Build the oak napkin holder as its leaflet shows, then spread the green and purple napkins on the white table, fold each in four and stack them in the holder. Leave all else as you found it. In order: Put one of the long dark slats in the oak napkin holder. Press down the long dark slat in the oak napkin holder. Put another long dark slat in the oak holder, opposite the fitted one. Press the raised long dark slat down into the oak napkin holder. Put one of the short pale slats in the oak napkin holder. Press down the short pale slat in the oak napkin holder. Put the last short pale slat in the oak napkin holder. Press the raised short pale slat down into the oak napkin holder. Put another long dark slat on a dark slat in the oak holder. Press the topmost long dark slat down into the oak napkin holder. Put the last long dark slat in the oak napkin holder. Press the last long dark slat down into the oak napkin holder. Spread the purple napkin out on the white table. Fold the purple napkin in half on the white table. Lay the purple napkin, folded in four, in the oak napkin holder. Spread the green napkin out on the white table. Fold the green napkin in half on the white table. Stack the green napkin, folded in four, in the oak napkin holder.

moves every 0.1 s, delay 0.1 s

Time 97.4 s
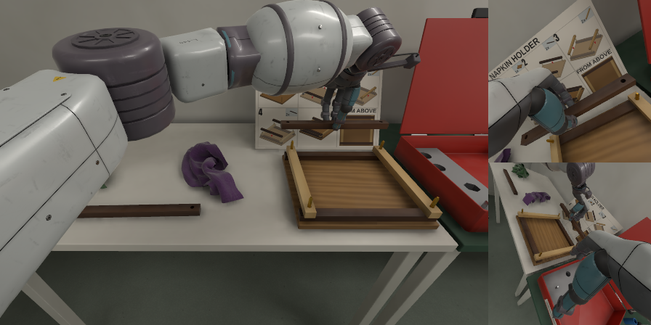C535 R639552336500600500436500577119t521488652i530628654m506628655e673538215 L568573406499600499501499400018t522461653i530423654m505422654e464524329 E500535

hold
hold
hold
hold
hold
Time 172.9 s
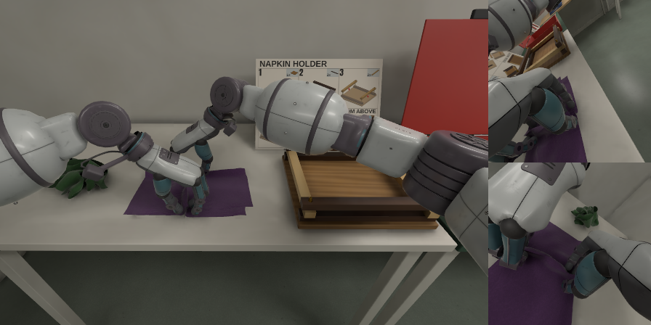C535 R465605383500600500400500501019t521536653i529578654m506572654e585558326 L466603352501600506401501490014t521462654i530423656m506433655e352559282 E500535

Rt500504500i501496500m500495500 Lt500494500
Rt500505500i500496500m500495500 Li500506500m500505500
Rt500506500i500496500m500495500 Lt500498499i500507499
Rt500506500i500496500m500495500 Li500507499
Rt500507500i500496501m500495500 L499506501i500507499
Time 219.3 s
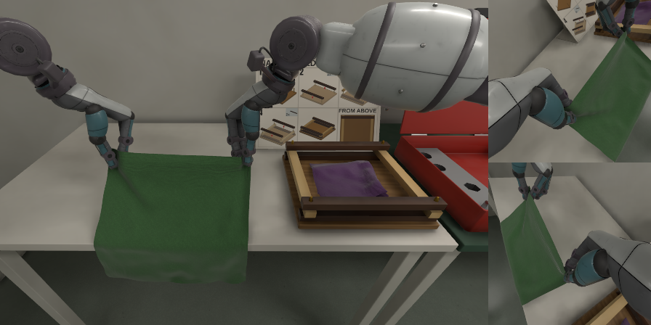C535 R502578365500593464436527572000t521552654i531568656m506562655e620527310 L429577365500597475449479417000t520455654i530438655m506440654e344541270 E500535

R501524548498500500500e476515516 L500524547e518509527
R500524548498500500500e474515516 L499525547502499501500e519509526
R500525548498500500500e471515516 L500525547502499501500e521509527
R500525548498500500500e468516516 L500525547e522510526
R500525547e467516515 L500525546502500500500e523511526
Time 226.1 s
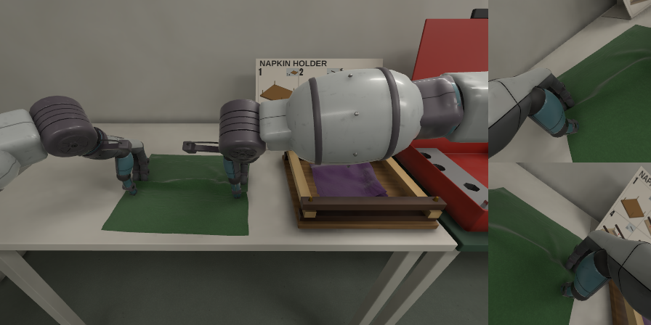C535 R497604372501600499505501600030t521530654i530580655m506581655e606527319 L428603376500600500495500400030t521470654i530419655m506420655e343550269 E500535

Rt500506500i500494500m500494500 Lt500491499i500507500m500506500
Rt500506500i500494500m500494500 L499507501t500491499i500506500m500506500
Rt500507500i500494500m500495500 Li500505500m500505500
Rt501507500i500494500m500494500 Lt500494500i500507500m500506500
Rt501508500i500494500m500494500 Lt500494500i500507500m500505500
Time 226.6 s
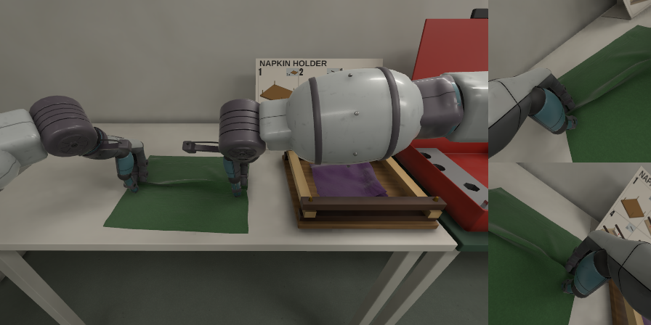C535 R497604372501600499505501600016t521536654i530571655m506573655e606527318 L428603376500600500495500400013t521461654i530428655m506429655e343550269 E500535

Rt501508499i500493499m500494499 Lt500494500i500507500m500506500
Rt500508499i500493499m500494499 Lt500492499i500508498m500506499
R501506502t500508499i500494499m500495499 L500507501t500492499i500507498m500506499
R501505502i500496500m500496501 Lt500491499m500505500
R501504502t500501500m500496501 L500505502t500496499i500501500m500501500e500498500
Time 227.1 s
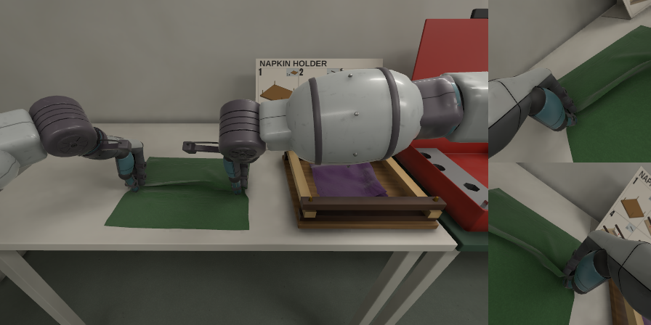C535 R497604372501600499505501600000t521544654i530563655m506565654e606527319 L428603375500600500495500400001t521458654i530437655m506436655e343550269 E500535

R501499501t501505499m500499500 L500501502t501488497i499505499m500503499e500497500
R501493501t501512497i499493498m500497498 L500495501t501482494i499510496m500505497e499497499
R500486500t502519495i499489496m500496497 L500487500t502478493i499512496m500507497e499494500
R500480499t502521493i499487495m500494497e500488498 L500481499
R500479499i499487495e502485497 L500479499
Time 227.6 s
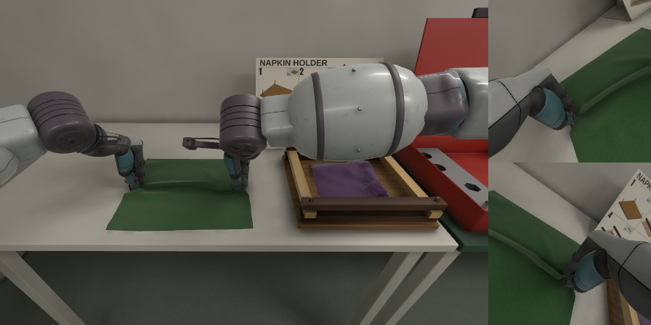C535 R497601372501600499505501600000t521544654i530563655m506563655e607525317 L428600375500600500495500400000t521455654i530437655m505439654e343548269 E500535

R500482500 L500481500i499514495m501504498
R500491500 L500491500t501480493
L500497501
hold
hold
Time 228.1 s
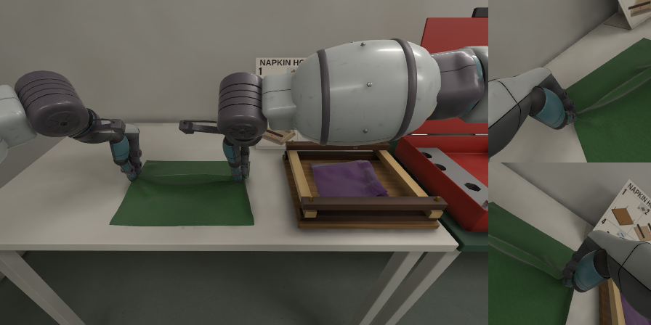C535 R497594372501600500505500600000t521545654i529563655m506562654e607520316 L428592375500600500495500400000t522454654i530438655m506440654e343545269 E500535

R500500500
hold
R500499499 L500498499
R500489493498499500500 L500489492498500500500
R500478486496499501500 L500478484496499500500
R500467479495499501500e505482493 L500467476494499500500e499495497
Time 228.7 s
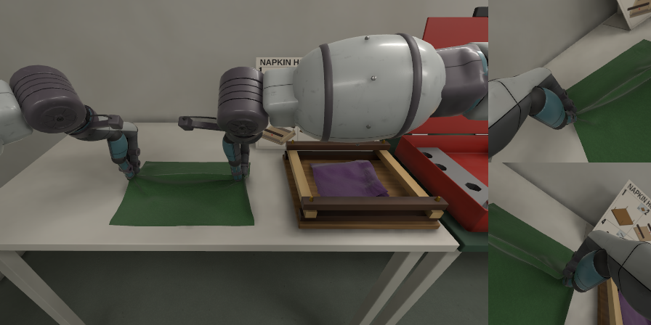C535 R497589368500600497505503600000t521545654i529563655m506562654e608518315 L428588371500600497496497400000t522454654i530438655m506440654e343544268 E500535

R500461475493498500500e506476492 L499461472493498500500e498484496
R500459473492498500500e505477491 L499460468492498500500e498478495
R501463470492498500500e506480491 L500461466492499501500
R502468465492498500500 L502467462491499501500
R502473460492499500500 L503473458491499500500
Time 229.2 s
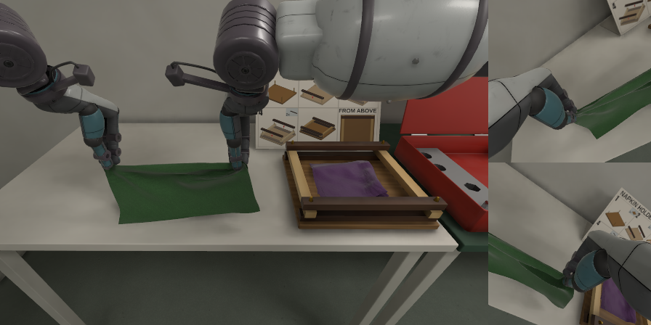C535 R498569352500599484501516599000t521545654i529563655m506562654e611507311 L428568353500599484499484401000t522454654i530438655m506440654e341536265 E500535

R503480455492499500500e507489492 L503480454492499500500
R504487452493499500500e508489491 L503486451492500500500
R505492450493500500500e508492492 L504492449492500500500
R505499453493500499500e504495495 L505498453493500500500
R503519473494500499500e502506501 L504518473494500500500
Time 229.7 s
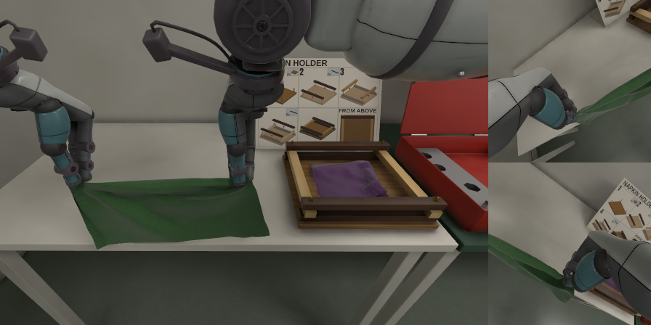C535 R500563327500596473500527596000t521545654i529563655m506562654e616503307 L430562327500596473499473404000t522454654i530438655m506440654e337533256 E500535

R502539495e501518506 L502539495
R501549515496500500500e500527509 L500549515496500500500
R500546527496500500500e498528510 L500546526496500500500
R500535537495500500500e497523509 L501535536495500500500
R500525544494500500500 L501525544494500500500
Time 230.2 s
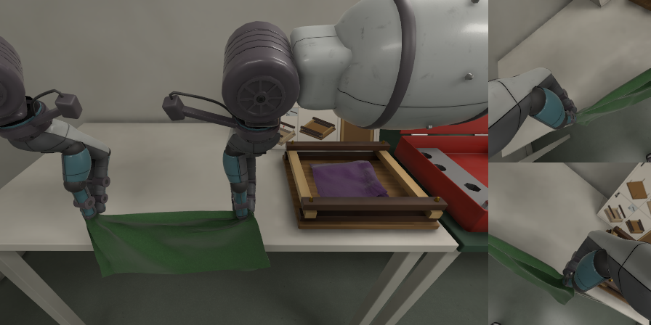C535 R500583331500594466500534594000t521545654i529563655m506562654e615512310 L431581332500594466499466406000t522454654i530438655m506440654e337538257 E500536

R501519550493500500500 L500519550493500500500e519506538
R500517552492500501500 L500517552493500500500e522503539
R500515553492501501500 L500516553492500500500e524503539
R501515552492501500500 L501515552492500500500e527505540
R501515552493500500500 L501515552493500501500e529505539
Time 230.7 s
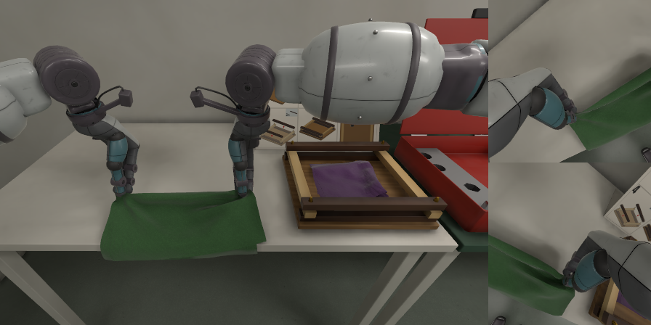C535 R500592358500588452501548588000t521545654i529563655m506562654e609522316 L431591359500587452499452413000t522454654i530438655m506440654e348542278 E500535

R500516552493500500500 L500516552494500501500e532505539
R500515551495500500500 L500515551495500500500e533505537
R500516547497500500500 L500516547497500500500e531505532
R500513538 L500513538499500501500
R500510527 L500510527
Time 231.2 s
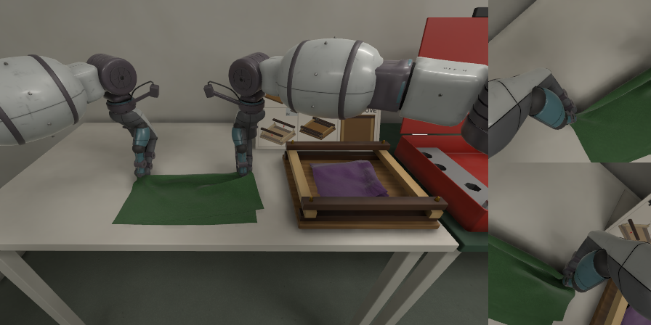C535 R501601384500581442501558581000t521545654i529563655m506562654e594530323 L431599384500581442499442419000t522454654i530438655m506440654e366544298 E500535

R500505514501500500500 L500505514
hold
hold
hold
hold
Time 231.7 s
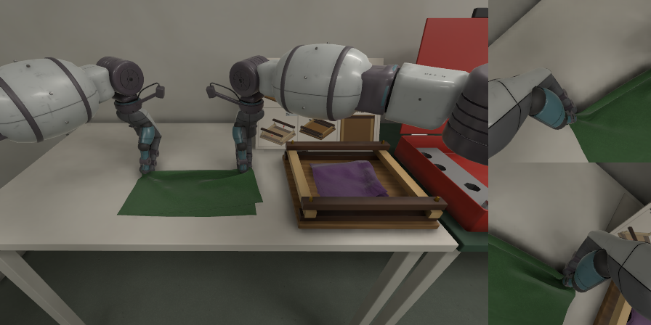C535 R501603390500582442501558582000t521545654i529563655m506562654e589533325 L431601390499582442500442418000t522454654i530438655m506440654e371546303 E500535

R500499501 L501499501t501480493i499512495
R500499502t502510496i500497498m500504499 L501499502t501491496i499501499m500494500
R499498502t501491499i501519502m500515500 L500498503t500510499i500483502m500481501
R500499502t500477500i501528500m500529501 Lt500524500i500470502m500468502
R500498503t500473500i500527500m500524500 L500498502t500527501i500467499m500475501
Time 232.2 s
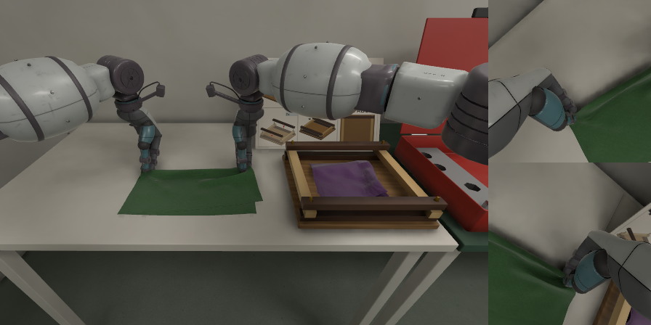C535 R501602390500582443501557582006t522544653i530571656m506571654e589532325 L431601391499582442500442418005t522456652i530432656m506429654e371545303 E500535

R500498503t500482500i500519498 L500499503t500518500i500479498m500484500
R500501503i500515499m500514500 L500501503i500485498m500485500
R500500504i500512499m500512500 L500500504i500489500m500487500
R500493504i500511500m500511501 L500491504i500489500m500488500
R500485503500499501500i500508500m501508501e500489499 L501482503500501500500m500491500
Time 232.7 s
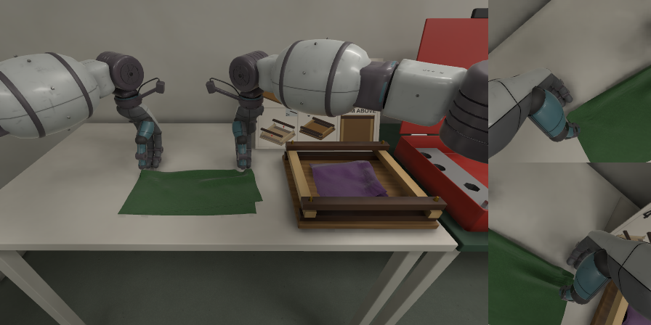C535 R501600392500582443501557582055t521521653i530596654m506597654e588532326 L431598392499582443500443418055t521479653i530404654m506404654e372545304 E500535

R497476502501496502500i500502500m500500501 L505476498502505498500i500499500m500500501
R493472501503492502500i500496501m500496500 L510476491504510497500i500504500m500505500
R489482498504488504500i500494501m500494500 L512485485505514496500i500506500e490496492
R487495497505485505500 L513496482505516495500i500504501m500504500e487500489
R487501497505484505500m500498500 L514501482505516495500e486504487
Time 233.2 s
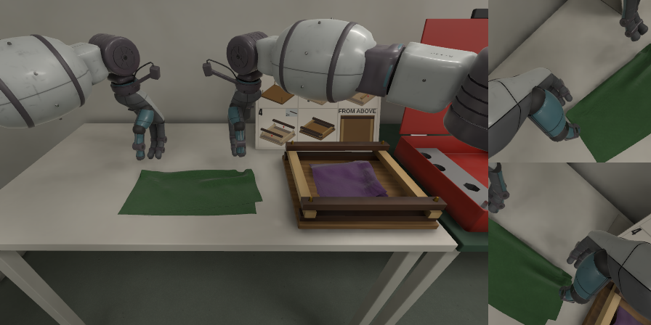C535 R497590392504585447486553584055t521521653i530597655m506596655e588527326 L435589389494586449483448416056t521480653i530404654m506404654e370542303 E500535

R486501497505484505500 L515501482506516495500e487506488
R487500496505484505500 L515500481506517495500e487507487
R487500495505483505500 L514501480506517494500e488507488
R487499496505483506500 L514500481505516494500e489504489
R487501495505484506500 L514501481505516495500e490507489
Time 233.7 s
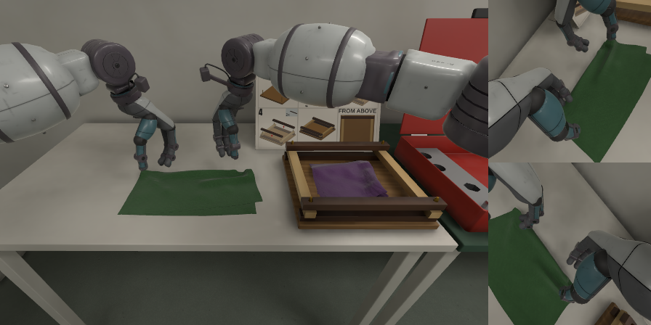C535 R490590391511590458455542579054t522521653i530595655m506595655e589530325 L443589379488592462453461421055t521480653i530405655m506405654e363544296 E500535

R487501495505484505500 L514501482506516495500e490506489
R486499496505484505500 L514501481506516494500
R486501495505484505500 L513501480505516494500
R487500496505484506500 L513500481505517495500
R488501496505484506500 L513501482506517495500
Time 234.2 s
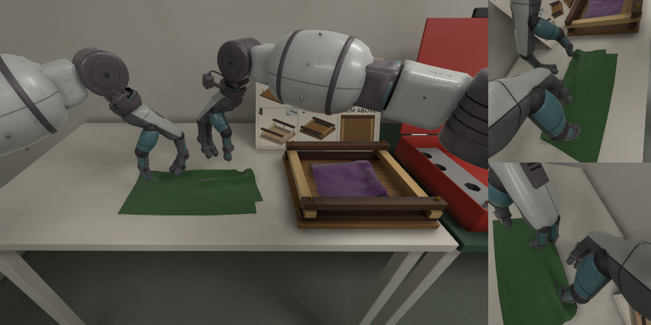C535 R483590389513595471429529564054t522521653i530595655m506595655e590534325 L450590369487596477427475436055t521480653i530405655m506405654e357547290 E500535

R488500496505484505500e500507500 L514501481505516495500
R487500495505484505500e499507500 L514501481505516495500
R487501495504484505500e497510501 L513501481506516494500
R488501496504484505500e497512501 L513502481506516494500
R488500496505484505500e497511501 L513501481505517495500
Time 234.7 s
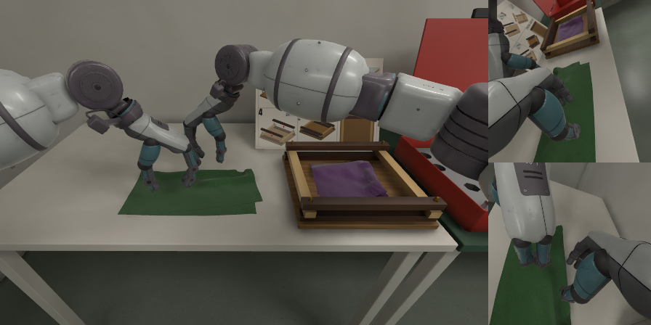C535 R476591387510598484411516542054t522521653i530595655m506595655e589540326 L458590359491599493409489460055t521480653i530405655m506405654e354551285 E500535

R488500496505484506500e498511500 L513500481505517495500
R488501496505484506500 L512501482505516495500
R488501496505484505500 L510501485505513496500
R488501496505484505500 L508502488503510497500
R490500497504487504500 L505501494501506498500
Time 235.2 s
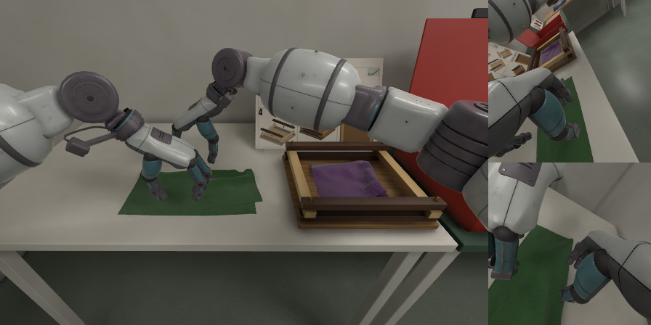C535 R469591385503600496401504513054t522521653i530595655m506595655e587546326 L465591350498600505401499487055t521480653i530405655m506405654e352555281 E500535

R493501497503490503500 L502500498500502499500
R496501499
R499500500500498500500
hold
hold
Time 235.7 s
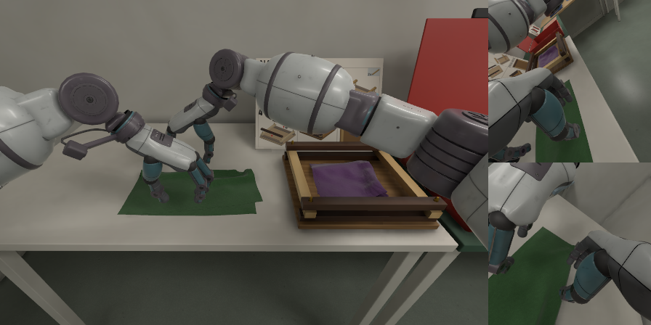C535 R466591385500600500400500500054t522521653i530595655m506595655e585550326 L465591349500600505400500490055t521480653i530405655m506405654e352555281 E500535

R502515499 L503513504
R503528498e506512497 L506524508
R503531499e506512497 L506526508
R502522500 L504521506
R500517499 L502516502e501504500
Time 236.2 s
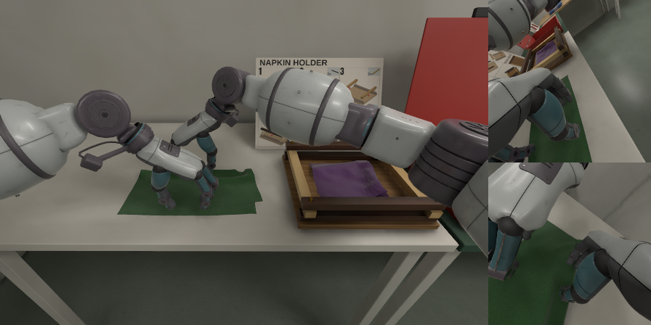C535 R467601384500600500400500500054t522521653i530595655m506595655e586553325 L467600352500600505400500490055t521480653i530405655m506405654e353559282 E500535

R500513499500501500500 L500512500e499501498
R500507499
L500506500
hold
hold
R500506500t501501500i500498500m500499500 Li500502500m500502500
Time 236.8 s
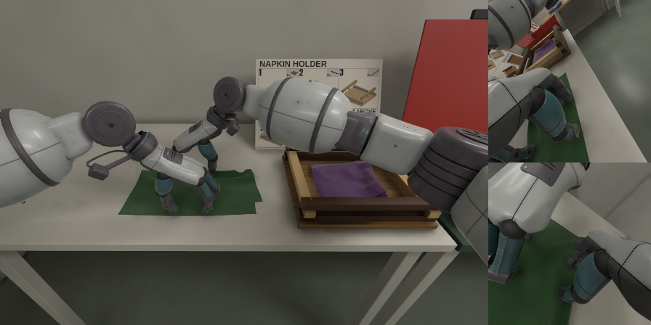C535 R467605384500600500400500501053t521521653i530595655m506595654e586556326 L468603353500600505400501490055t521480653i530405655m506405654e354560283 E500535

Rt501504500i500495500m500495500 L499505501t500496500i500505500m500505500
hold
R500506501i500495500m500495500 Lm500505500
Rt500504500i500495500m500495500 Lt500496500i500506500m500505500
R501506500i500495500m500495500 Lt501496500m500505500
R501506501t500504500i500495500m500495500 Li500506500m500505500
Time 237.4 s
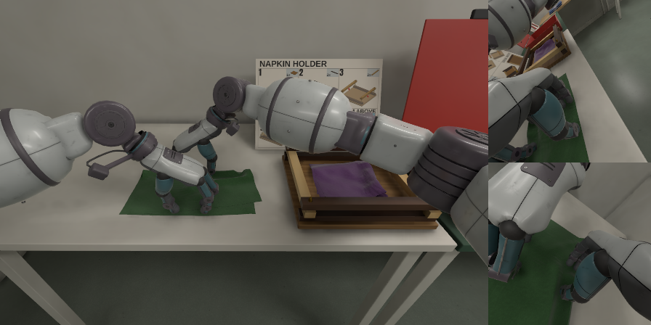C535 R467605384500600500400500501044t521524653i529590655m506588654e586556326 L468603353500600505400501490046t521476653i530408655m506412654e354560283 E500535

Rt501504500i500495500m500495500 L499506500t501496500i500507499m500505500
R500506501t501504500i500495500m500495500 Lt500496500m500505500
Rt500504500i500495500m500495500 L499506501t500496500i500507499m500505500
Rt500504500i500495500m500495500 Lt501496500m500505500
Rt500505500i500495500m500495500 Lt501496500i500504500m500505500
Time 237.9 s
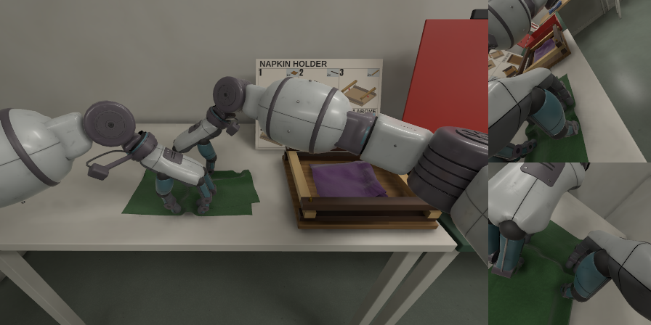C535 R467605384500600500400500501035t521527653i529584655m506581654e586556326 L468603353500600505401500490036t521473653i530414654m506419654e354560283 E500535

Ri500495500m500495500 Lt500495500i500504500m500505500
Rt500505500i500495500m500495500 Lm500505500
Rt500505500i500495500m500495500 Lt500495500i500504500m500505500
Rt500505500i500495500m500495500 Lt501495500i500504500m500505500
Rt501505500i500495500m500495500 Lt501495500i500504500m500505500
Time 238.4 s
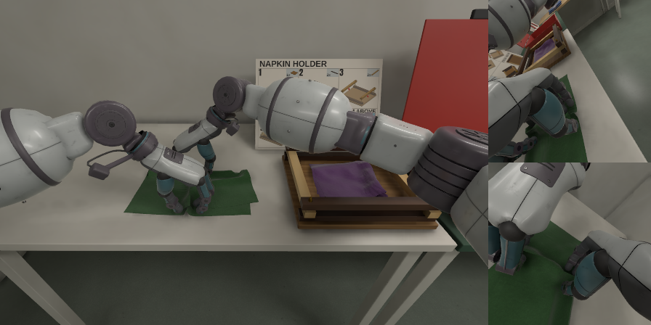C535 R467605384500600500400500501023t521532653i529577655m506574654e586556326 L468603353500600505400500490026t521469653i529418654m506427655e354560283 E500535

Rt501506500i501495500m500495500 Lt501495500i500505500m500505500
Rt501506500i501495500m500495500 Lt500495500i500505500m500505500
Rt500506500i500495500m500495500 Lt500495500i500505500m500505500
Rt500506500i500495500m500495500 Lt500495500i500506500m500506500
Rt500507500i500494500m500495500 L498506501t500495500i500507500m500506500
